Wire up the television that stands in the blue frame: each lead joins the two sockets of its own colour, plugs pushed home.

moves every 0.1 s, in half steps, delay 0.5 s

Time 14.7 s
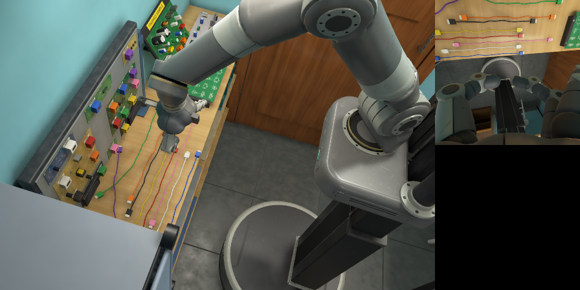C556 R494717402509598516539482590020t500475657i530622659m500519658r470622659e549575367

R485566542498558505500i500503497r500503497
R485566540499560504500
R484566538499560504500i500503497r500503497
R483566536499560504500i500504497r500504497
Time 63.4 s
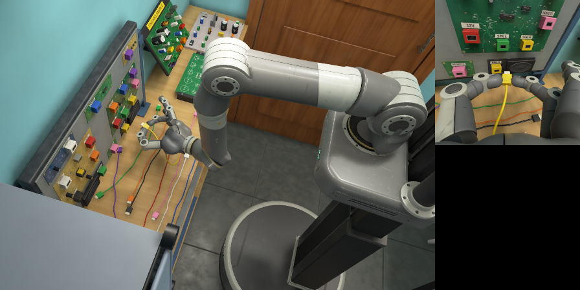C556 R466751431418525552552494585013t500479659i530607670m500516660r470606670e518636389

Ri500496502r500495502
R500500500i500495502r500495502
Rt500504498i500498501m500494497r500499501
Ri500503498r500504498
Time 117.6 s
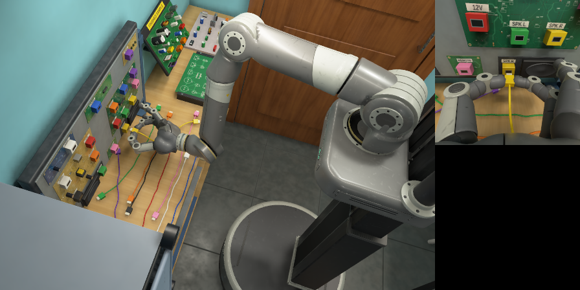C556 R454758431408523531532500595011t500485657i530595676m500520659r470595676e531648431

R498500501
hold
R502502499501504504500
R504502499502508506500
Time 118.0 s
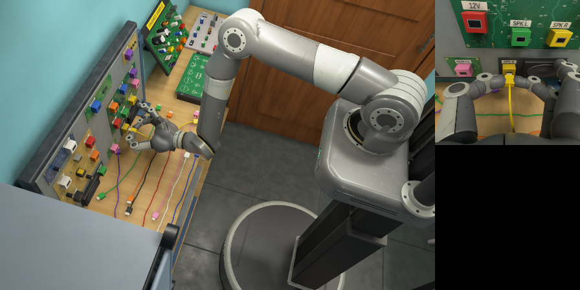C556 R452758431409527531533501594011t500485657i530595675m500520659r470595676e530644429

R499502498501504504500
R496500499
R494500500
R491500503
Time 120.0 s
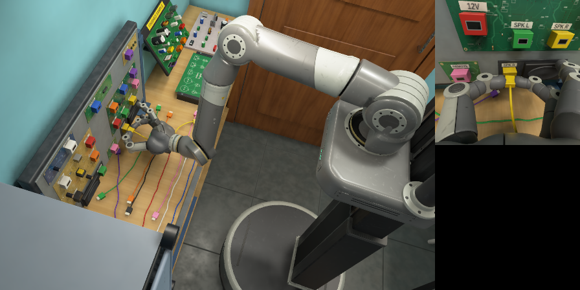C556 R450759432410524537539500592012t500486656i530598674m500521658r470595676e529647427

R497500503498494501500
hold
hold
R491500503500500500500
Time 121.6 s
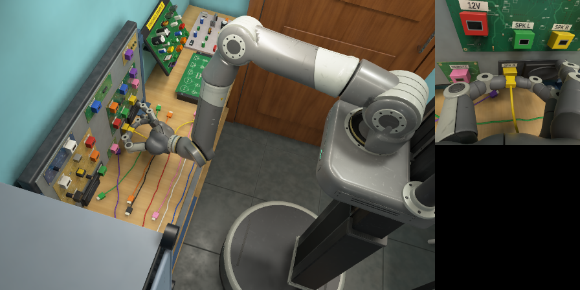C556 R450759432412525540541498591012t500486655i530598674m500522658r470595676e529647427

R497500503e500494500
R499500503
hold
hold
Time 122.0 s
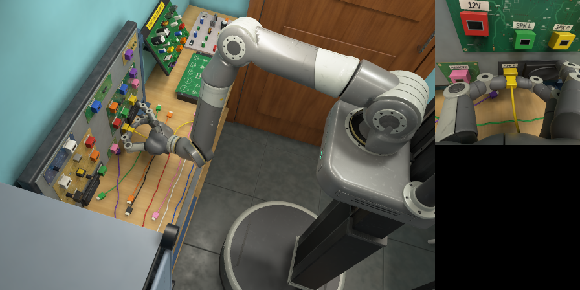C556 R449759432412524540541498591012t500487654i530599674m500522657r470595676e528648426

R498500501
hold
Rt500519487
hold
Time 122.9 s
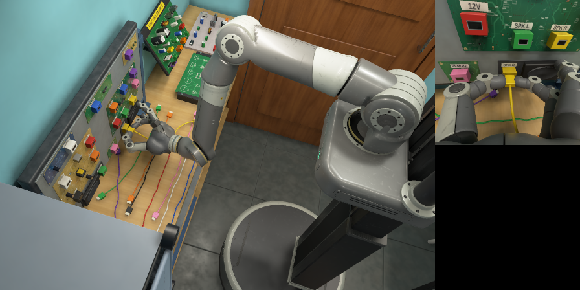C556 R450758432411524539540498592011t500486657i530597675m500520659r470595676e528647427

Rt500509495i500499501m500484493
Rt500499500i500501500m500499500
Rt500498500i500500499m500501500
Rt500497500i500500499m500502500
hold
Rt500497500i500502499r500502499
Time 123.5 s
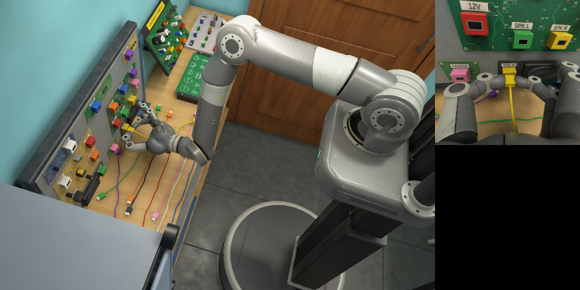C556 R450758432411524539540498592011t500486657i530596675m500520659r470595676e529647427

R501502497504502505500t500498500
R503502497511506513500i500502500
R507504495515508518500
R512504493517508517500m500499499
R513502495514506514500
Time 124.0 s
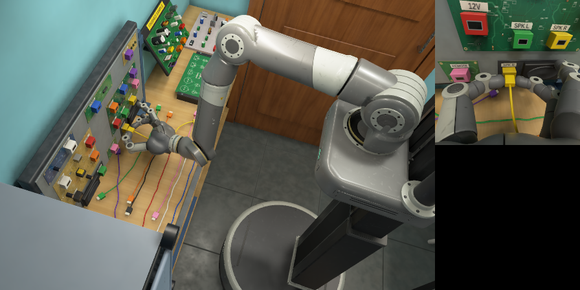C556 R450758432411524539540498592017t500483657i530596674m500523660r470595676e529647427

hold
hold
hold
Rt500499501i500507496m500501501r500508496
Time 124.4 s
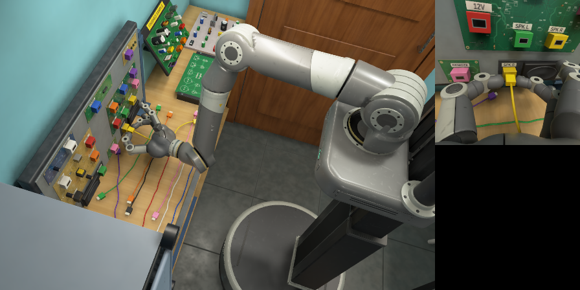C556 R451759431411514544543495590019t500481657i530599674m500524660r470596675e529655427

Rt500503501i500526483r500528482
hold
hold
Rt500503500r500507494
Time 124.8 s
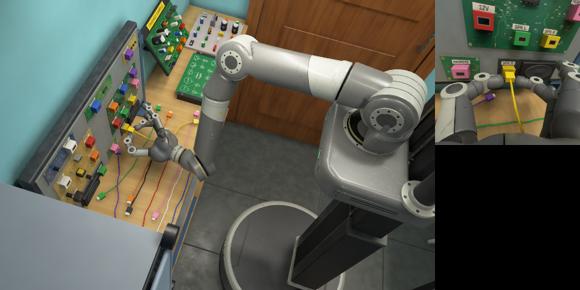C556 R453759431412506546546492588019t500481657i530599674m500523659r470596675e531662427

hold
Rt500502500
Rt500502500
Rt500499500
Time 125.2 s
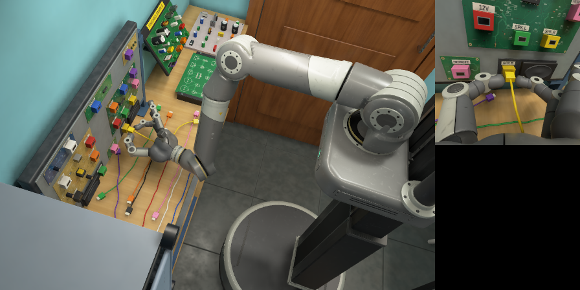C556 R453759431412506546546493588018t500483658i530622660m500524660r470621660e531662427

Rt500505496i500498501m500486494r500497503
Rt500513491i500495504m500474486r500495504
Rt500518487i500492506m500468479r500493506
Ri500492506m500470481r500492506
R496500501t500520486i500492506m500469480r500492506
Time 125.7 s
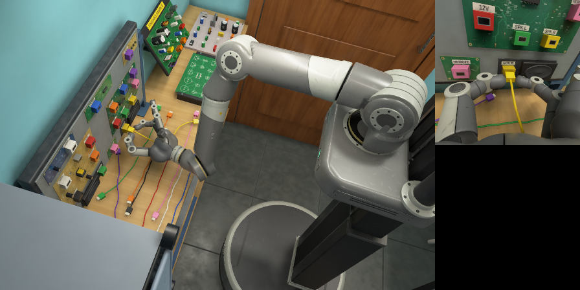C556 R452759430412506546546493588016t500485658i530624657m500524660r470624657e531662427

R490500502i500492505r500492506
R486500503i500492505r500492505
R482500504i500492505r500492505
R481500505i500492505m500468481r500492505
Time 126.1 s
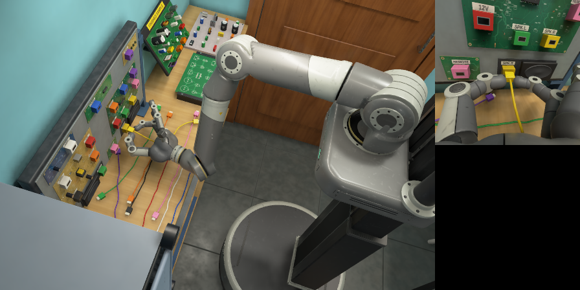C556 R453759431412506546546493589012t500486657i530620661m500521659r470620660e531662427

R477500506t500519487i500492505m500468480r500492505
R473500508i500492504r500492504
R471500508i500492504r500491504
R469498509
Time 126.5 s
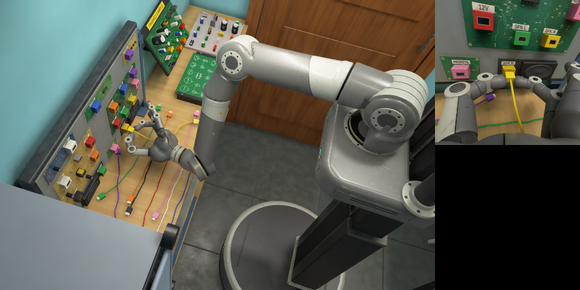C556 R452759431412506546546493589012t500486657i530611667m500521659r470612666e531662427

R466498510
R464498511
R462498512t500517491i500499501m500466483r500499501
R462498512
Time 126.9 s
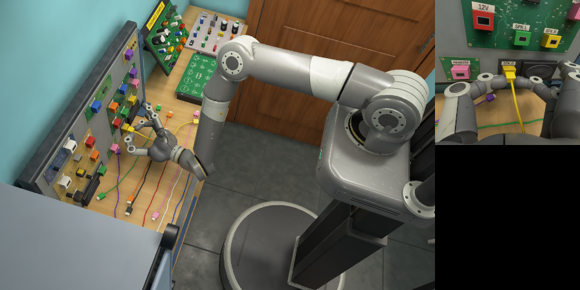C556 R452759431412506546546493588012t500487656i530601673m500523658r470601673e530662427

hold
R474498510
R489498504
R494498502
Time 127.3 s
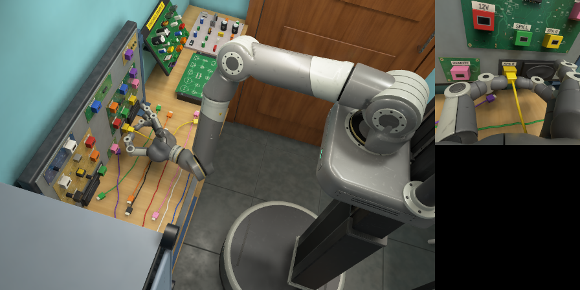C556 R451759431412507547546493588013t500488654i530596676m500524657r470595675e530662426

hold
hold
R498502501500500500500
Rt500517488m500466480
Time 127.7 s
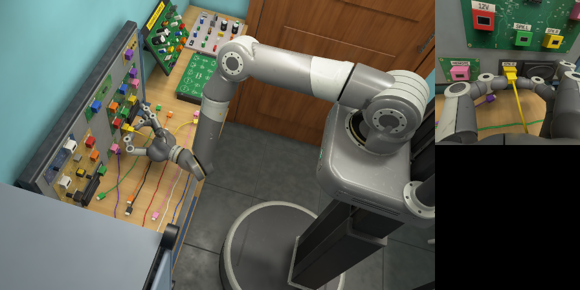C556 R451759431412507547546493588013t500488653i530595677m500524657r470595676e530662427

hold
hold
hold
R500500500500500500500
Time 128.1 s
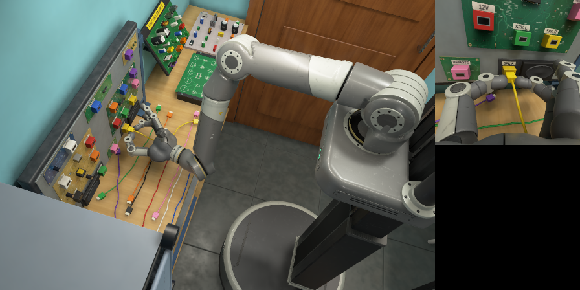C556 R452759431412506546546493589012t500488656i530595677m500523658r470595676e530662427

hold
hold
hold
Rt500513491m500477488
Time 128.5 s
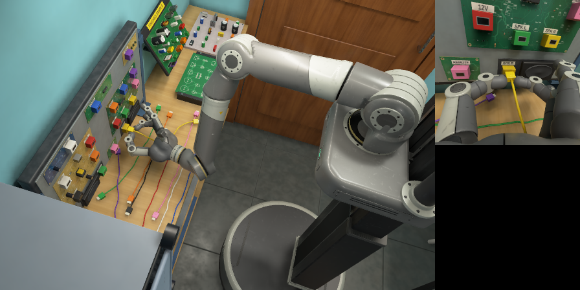C556 R452759431412507546546493589011t500487657i530595677m500522659r470595676e531661428

Rt500503498m500494498
R498502501t500499500m500501500
Rt500497500m500502500
Rt500496500m500504500
Rt500495500m500504500
Rm500504500
hold
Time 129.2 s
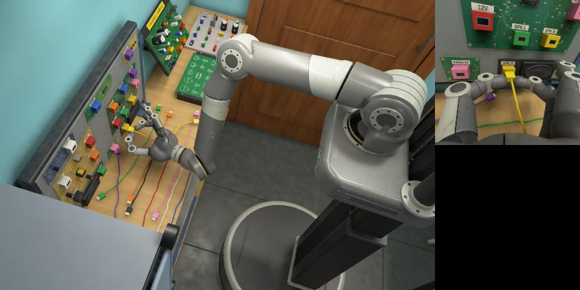C556 R453759431411507546546493589011t500487657i530595677m500521659r470595676e531661428

R504496499t500494500i500512493m500500501r500512494
R509488495501500497500t500494501i500517491m500497501r500517491
R521480492500502494500t500494501i500519489m500496501r500517490
R542472498494504483500i500516489r500516489
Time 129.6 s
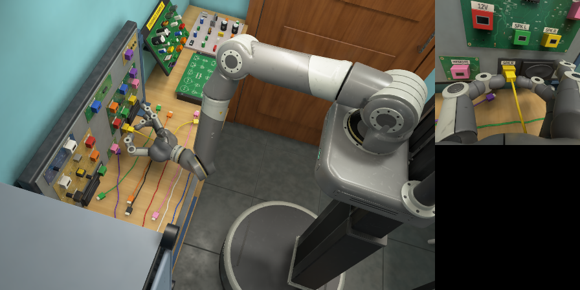C556 R452759431412507546546493589019t500483657i530595677m500525659r470595676e531662428

R558468508490506472500r500514489
R565470527487510460500i500509493r500511491
R568478546485514452500i500507494
R565484555484520450500r500503497
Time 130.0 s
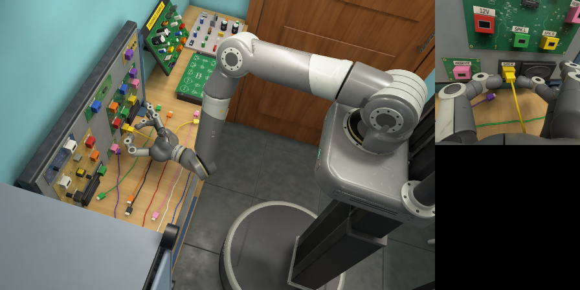C556 R454757430412508546546492589024t500478657i530608670m500525660r470607670e531660428

R562488560482524451500r500502499
R561492561480532452500
R558496560480538456500
R549498552477542461500
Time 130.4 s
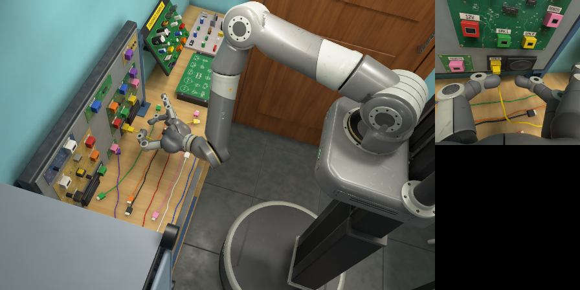C556 R467751434420533550549488586024t500475658i530621660m500523660r470622659e532641433

R546502549476544468500
R539502541477546477500
R533504537476548481500
R528506530476550487500e513498517
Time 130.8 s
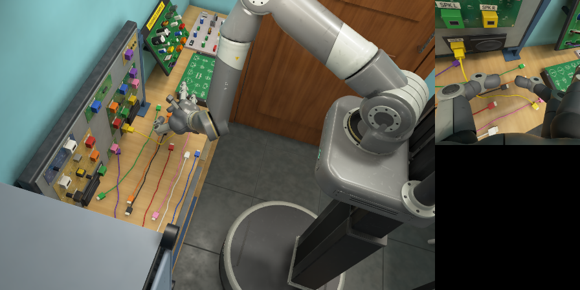C556 R481750447448564557560480577024t500475658i530624657m500523660r470626656e538615434

R527510528476552492500e518510532
R527512526477556496500e518518538
R526514525477560500500
R524516519478564504500
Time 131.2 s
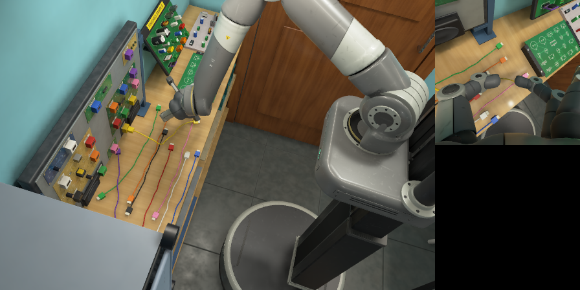C556 R492751457482581555579478558025t500475658i530624657m500523660r470625657e541604432

R523516517479566506500
R518516515482566509500
R517518511485566512500
R515520507488566513500
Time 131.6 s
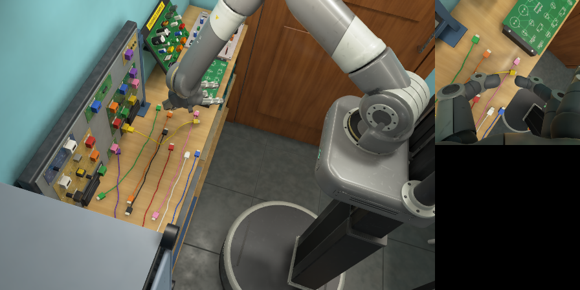C556 R499753463506591542595482524025t500475658i530624657m500523660r470625657e545606437

R513520506490566512500
R511522502490566512500
R509524501492566514500
R506526500494564513500e522516524
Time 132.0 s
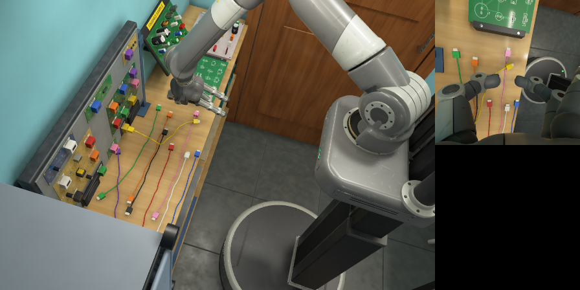C556 R503757466517596521596488476025t500475658i530624657m500523660r470625657e550610446

R506530498494562513500e528522530
R506534498497556514500e522520524
R503534497498546511500e518522521
R501534497499532509500e513526519
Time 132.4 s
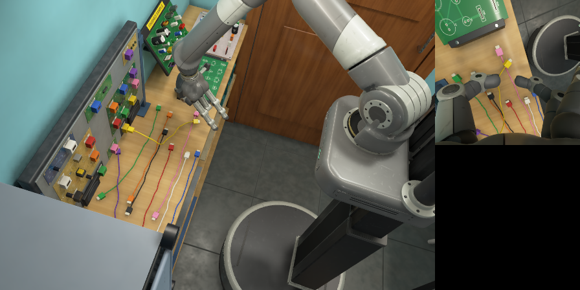C556 R506762466514599505573493431025t500475658i530624657m500523660r470625657e554614452

R499528498500518506500
R500514500499508503500
R500504500
hold
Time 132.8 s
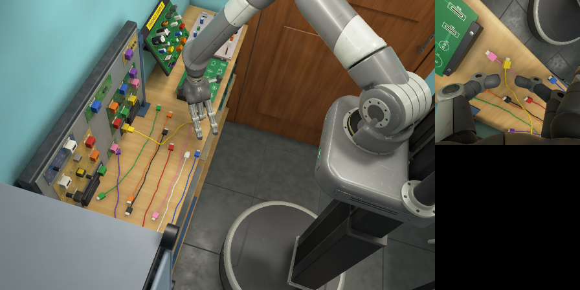C556 R507769466505600498535496406025t500475658i530624657m500523660r470625657e558618457

hold
R500516500500498500500
R500532500
R501540502
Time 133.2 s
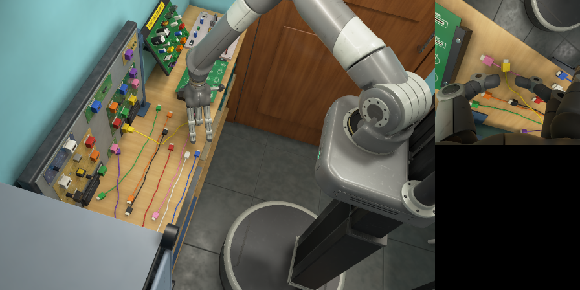C556 R507774465501600496522496403025t500475658i530624657m500523660r470625657e560622459

R501538502
R502530499
R500518500
R500510500
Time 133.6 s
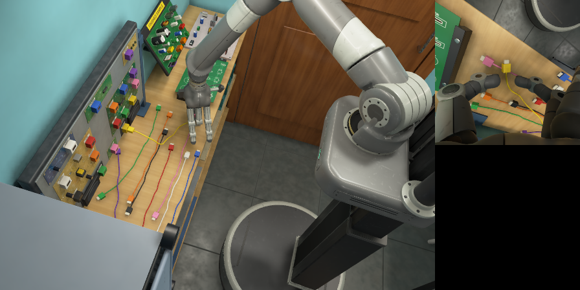C556 R507776465501600496523496403025t500475658i530624657m500523660r470625657e560624460

hold
hold
Rt500499501
Rt500502501m500497500
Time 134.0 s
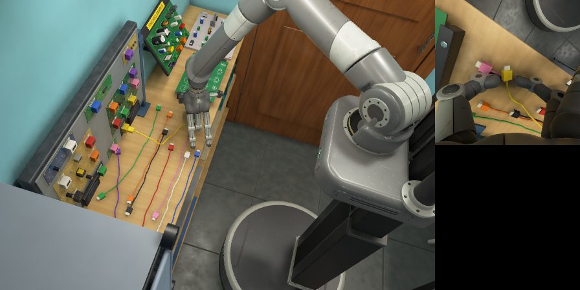C556 R507784466501600496523496403024t500475658i530624657m500523660r470625657e558631460

Rt500505500m500495500
Rm500495500
Rt500504500m500495500
Rt500503500m500495500
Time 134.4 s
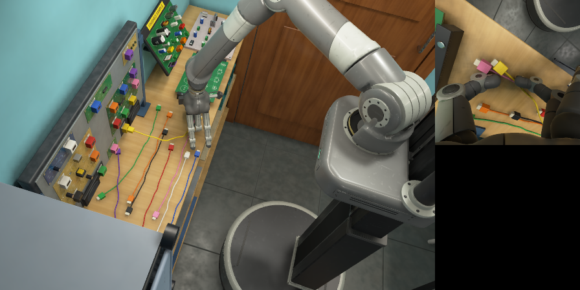C556 R507785466501600496523496403024t500475658i530624657m500523660r470625657e558632460

Rt500503500m500495500
Rt500504500m500495500
Rt500504500m500495500
Rt500504500m500494500
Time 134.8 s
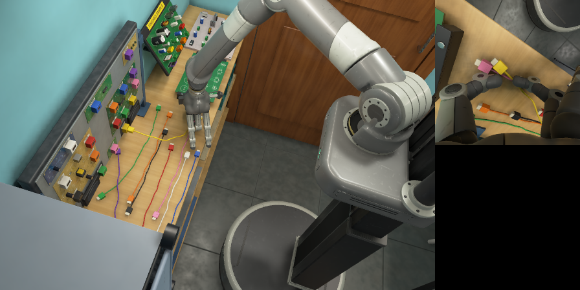C556 R507785466501600496523496403016t500479658i530624657m500519660r470625657e558632460

Rt500504499m500494499
Rt500505499m500494499
Rm500495500
Rt500504500m500495500
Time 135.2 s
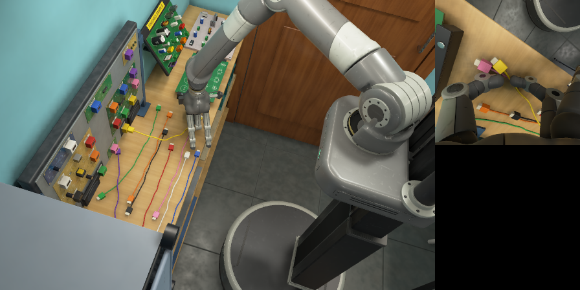C556 R507785466501600496523496403008t500482658i530624657m500514660r470625657e558632460

Rt500505500
Rt500505499m500496499
Rt500501498m500497498
Rt500503497i500498502m500493496r500498501
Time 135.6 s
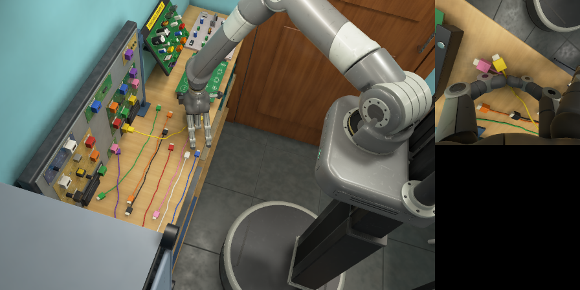C556 R507785466501600496523496403000t500486658i530624657m500507660r470625657e558632460

Rt500505496i500493506m500491494r500494505
Rm500491495r500492506
R501494497i500492506r500492506
R504488494i500492506r500492506
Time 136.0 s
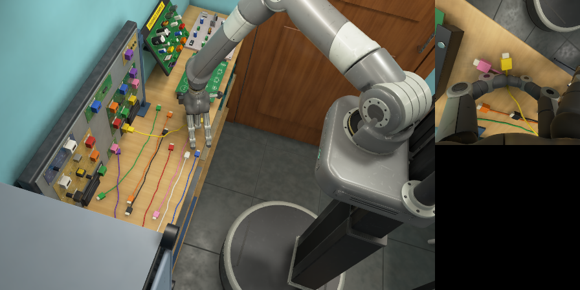C556 R507785466501600496523496403000t500488659i530624657m500507662r470625657e558632460

R509488488i500492506r500492505
R515496482i500492505r500492505
R513504484i500492505r500492505
R507508489i500492505r500492505
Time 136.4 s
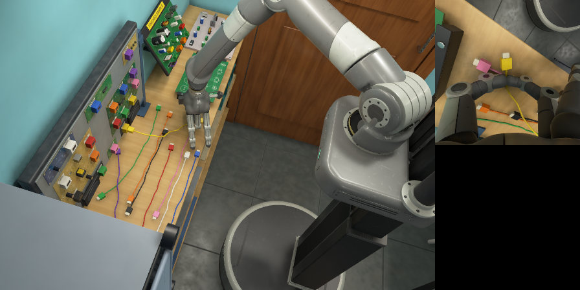C556 R507785466501600496523496403000t500487659i530619662m500506661r470618662e558632460

R502508495i500492505r500492505
R503508497r500492505
Rr500492505
Rr500492505
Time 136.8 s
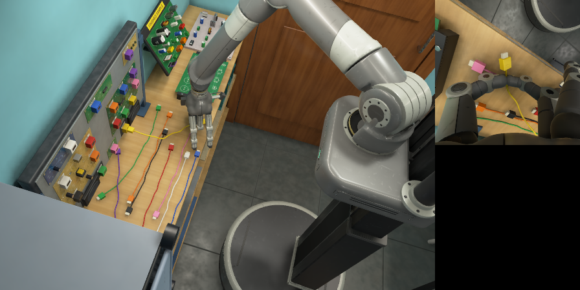C556 R509783463501600496523496403000t500487659i530610668m500506661r470610668e558628459

R500500500500500500500r500492505
Rr500492504
hold
hold
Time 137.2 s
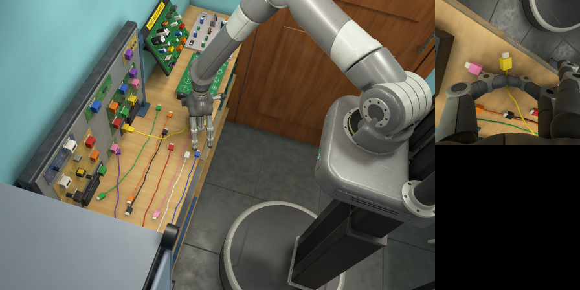C556 R510783462501600494523494403000t500487659i530601674m500506661r470606670e559629460

Rr500497501
R501500502502500499500
hold
hold
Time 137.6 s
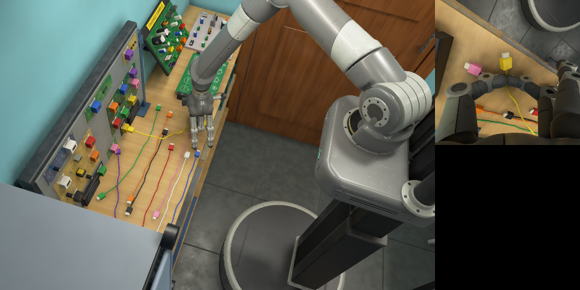C556 R510784462501600493523493403000t500487659i530600675m500506661r470598675e560630461

hold
Rt500502497i500505497m500496496r500505498
Rt500495498i500513492m500506498r500516491
Rt500489500i500522485m500515499r500526484
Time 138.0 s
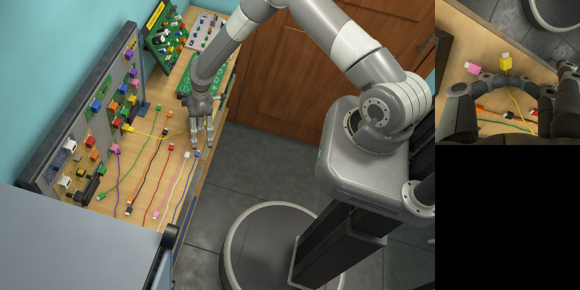C556 R510784462501600495523495403000t500487659i530600675m500506661r470595676e559629460

Rt500488500i500519486m500517500r500523484
Ri500513489r500515488
Ri500505495m500506500
Ri500505496r500503497
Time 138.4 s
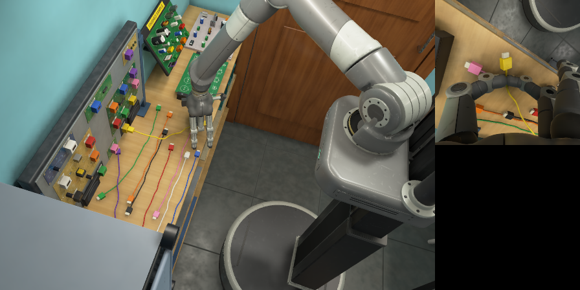C556 R510784462501600495523495403000t500487658i530602674m500506661r470598675e558629460

Ri500503497r500503497
Rr500503497
Ri500505496r500506495
R501506497i500503497r500507494
